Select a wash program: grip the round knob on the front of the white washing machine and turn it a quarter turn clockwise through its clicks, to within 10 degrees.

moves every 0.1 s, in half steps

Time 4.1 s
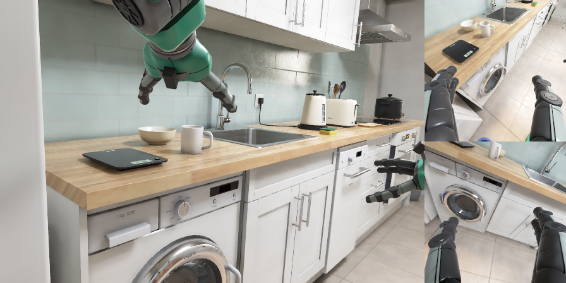C510 R606553443431536563552464578126t500425646i512574647m488574647e687478378 L488504384508551586598510485126t500575645i512426647m488426647e489445266

Lt500499500i500501500m500501500
L504510506500498502500t500494500i500506500m500506500
L509524517500498506500t500488500i500512500m500512500
L516546531501496512500t500488500i500512500m500512500
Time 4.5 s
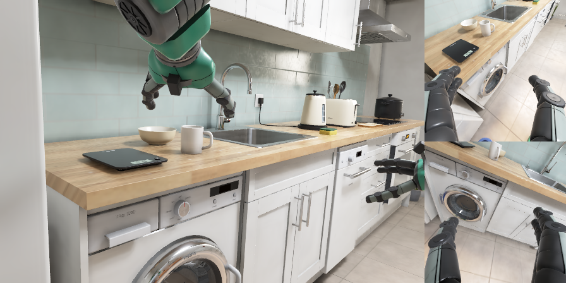C510 R606553443431536563552464578126t500425646i512574647m488574647e687478378 L489507386506552585598513485114t500566646i512435647m488435647e490445268

L523568545503492520500t500490500i500511500m500511500
L531584556501490524500t500493500i500511500m500511500
L532590562500488528500t500495500i500511500m500511500
L530592564502486530500t500495500i500511500m500511500
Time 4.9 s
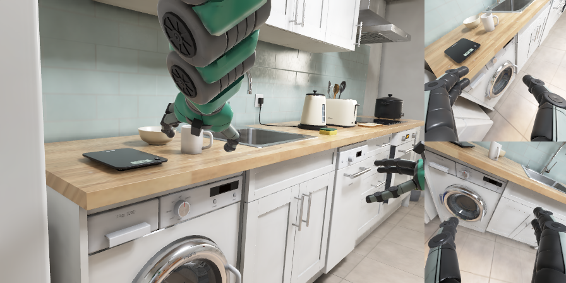C510 R606553444431536563552464578126t500425646i512574647m488574647e687478378 L494524398491551586595530492092t500557646i512448647m488448647e494448287

L530594564502486530500t500494500i500504500m500504500
L526590566504486530500t500492500i500504500m500504500
L526592568502486530500i500500499m500500499
L524590570502486532500t500497500i500507500m500507500
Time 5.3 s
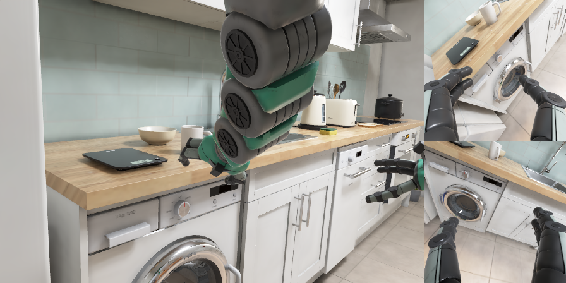C510 R606553444431536563552464578126t500425646i512574647m488574647e687478378 L498543412474546585588548501080t500550646i512453646m488453646e506455317

L520590571504486534500t500501500i500502500m500502500
L518588573504484534500t500499499
L514584575504484534500t500490500i500506500m500506500
L510580575504484534500t500499500i500499500m500499500e579608621
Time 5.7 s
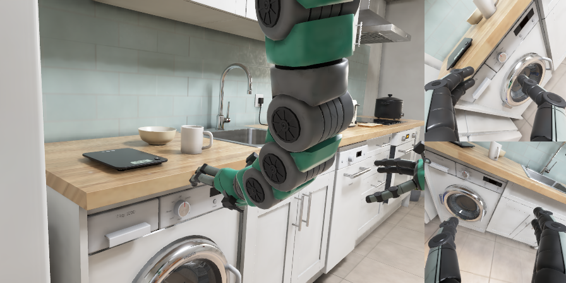C510 R606553444431536563552464578126t500425646i512574647m488574647e687478378 L501560427457536583574567509071t500545646i512457647m488457647e523472346

L506578570504484534500t500499500e572612606
L502574568502484534500
L496570568502486534500
L492562572504486534500
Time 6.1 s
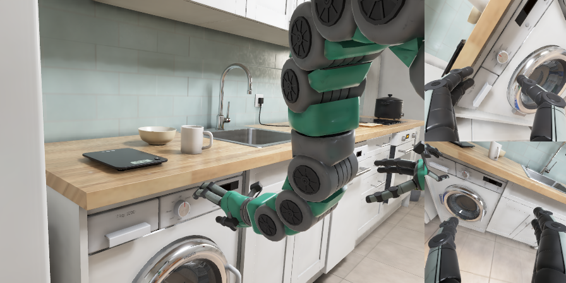C510 R606553444431536563552464578126t500425646i512574647m488574647e687478378 L500575442442524578556582516075t500547646i512455647m488455647e537495366

L488558571504486532500
L484554571504486532500
L474550573502488532500
L468544572502488530500
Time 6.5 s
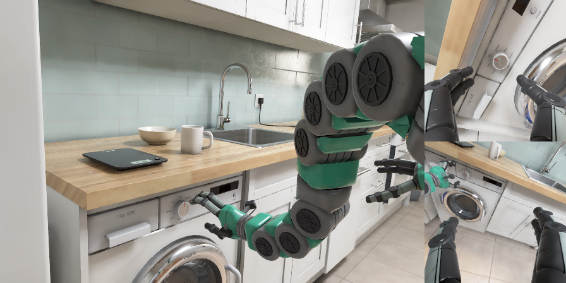C510 R606553444431536563552464578126t500425646i512574647m488574647e687478378 L495585457432508572534591522075t500547646i512454647m488454647e548518380

L470532562503490524500
L477520545503494516500
L486510525502498508500
L493506510
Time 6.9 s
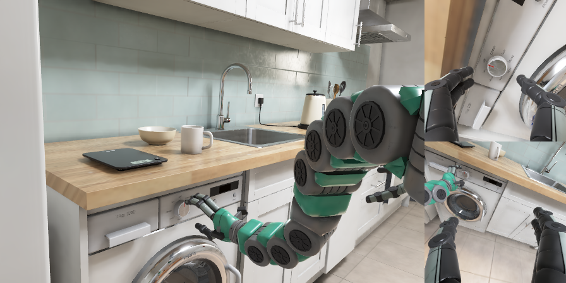C510 R606553444431536563552464578126t500425646i512574647m488574647e687478378 L490588465428500569524594524075t500547646i512454647m488454647e550533386

hold
hold
hold
L489502511t500496500i500505500m500505500
L479502523
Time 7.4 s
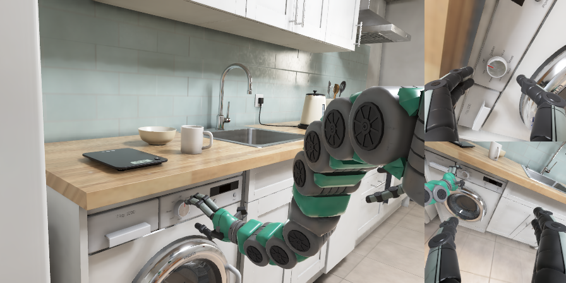C510 R606553444431536563552464578126t500425646i512574647m488574647e687478378 L490589466428500570524594524074t500546646i512455647m488455647e549534386

L470502528t500495500i500505500m500505500
L470502530t500495500i500505500m500505500
L472504526t500495500i500505500m500505500
L477502523t500495500i500505500m500505500
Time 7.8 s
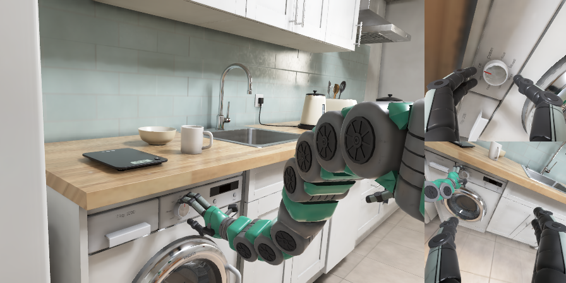C510 R606553444431536563552464578126t500425646i512574647m488574647e687478378 L484589472428500569524594525061t500540646i512461647m488461647e546538388

L483502515t500495500i500505500m500505500
L490502507t500495500i500505500m500505500
L496502504t500495500i500505500m500505500
Lt500495500i500505500m500505500
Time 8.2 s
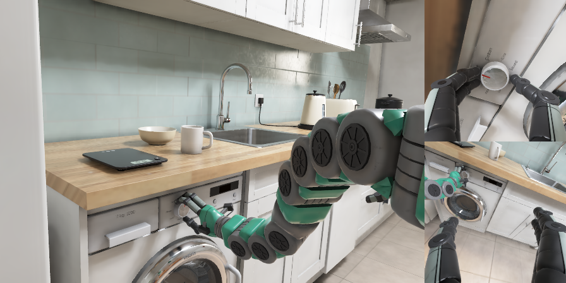C510 R606553444431536563552464578126t500425646i512574647m488574647e687478378 L481590474428500569524594524050t500534646i512467647m488467647e544540389

Lt500495500i500505500m500505500
L500498500t500495500i500505500m500505500
Lt500499500i500500499m500501500
Lt500494499i500504499m500504499
Lt500489497i500508498m500508498
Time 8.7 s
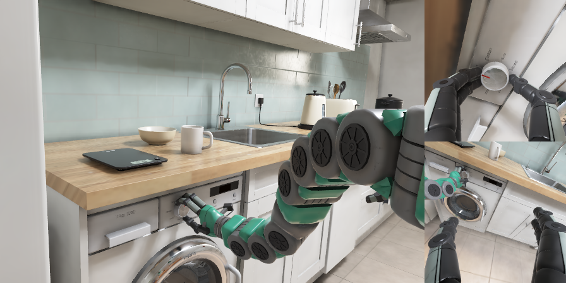C510 R606553444431536563552464578126t500425646i512574647m488574647e687478378 L481590474428500570524594524043t500530646i512470646m488471647e544539389

Lt500484495i500512497m500511497
Li500511498
Lt500485496i500511498m500511498
L500500500498500502500
L500500500491500510500
L500500500481500519500
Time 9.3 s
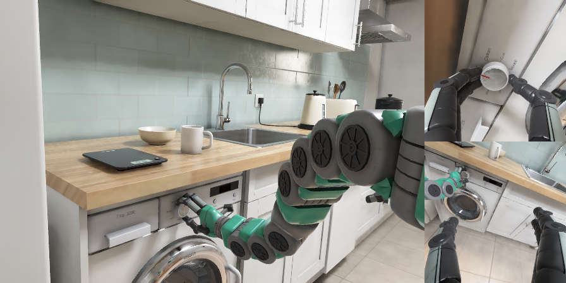C510 R606553444431536563552464578126t500425646i512574647m488574647e687478378 L481590474428500570520596520042t500530645i512470646m488471647e544540389

L500498500466500534500
L500498500453500545500
L500500500445500553500
L500500500443500557500
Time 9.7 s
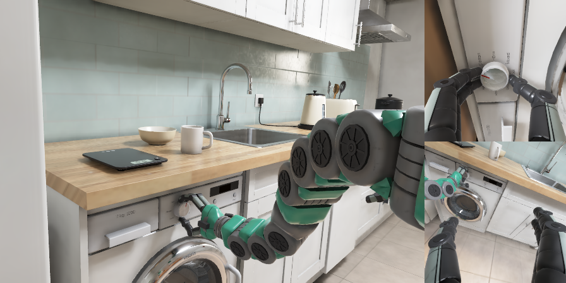C510 R606553444431536563552464578126t500425646i512574647m488574647e687478378 L481590474428500570487598487042t500530645i512471646m488471647e544540389

L500500500441500557500
L500500500441500557500
L502500500443500555500
L502500500443500555500
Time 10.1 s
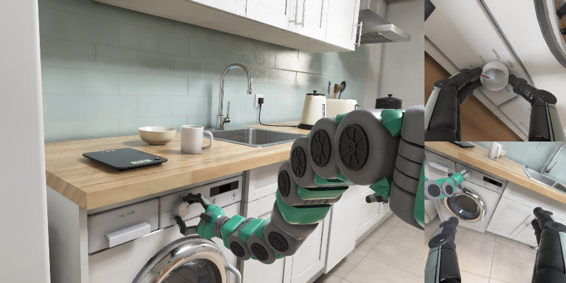C510 R606553444431536563552464578126t500425646i512574647m488574647e687478378 L481590474428500570452573451042t500530645i512471646m488471647e544540389

L500500500447500551500
L500500500453500545500
L500502500464500534500
L502502500477500523500
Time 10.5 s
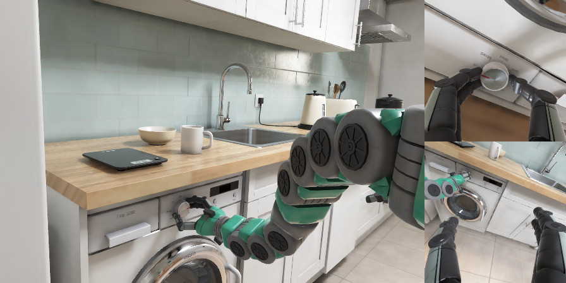C510 R606553444431536563552464578126t500425646i512574647m488574647e687478378 L481589474428500570436538434042t500530645i512471646m488471647e544539389

L502502500487500511500
hold
hold
Lt500489497i500508498m500508498
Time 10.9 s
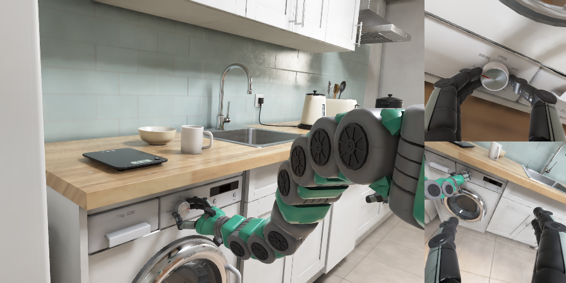C510 R606553444431536563552464578126t500425646i512574647m488574647e687478378 L481589474428500570434534432042t500530645i512471646m488471647e544539389

L500500500t500496499i500503499m500503499
Lt500501500i500499500m500499500
Lt500501500
Lt500501500i500498500m500498500
Lt500502500i500497500m500497500
Lt500505500i500494500m500493500
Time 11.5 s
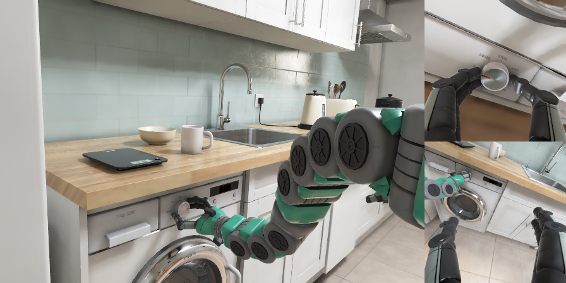C510 R606553444431536563552464578126t500425646i512574647m488574647e687478378 L481589474428500570434534433048t500533645i512468646m488468647e544539389

Lt500511500i500489500m500489500
Lt500515500i500485500m500485500
Lt500513500i500487500m500487500
hold
